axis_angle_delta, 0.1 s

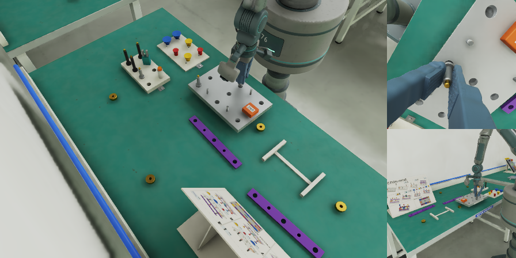R 399 93 909, 0 0 -100, 93 36 0, 10. Base. Camera 942 549 1652, -31 -45 -84, -79 61 -3

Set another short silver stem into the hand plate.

position: 0.0 0.0 -0.9; rotation: 0.19 -0.97 0.14 0.2; gripper: 0.0
base: 0.0 0.0 0.0
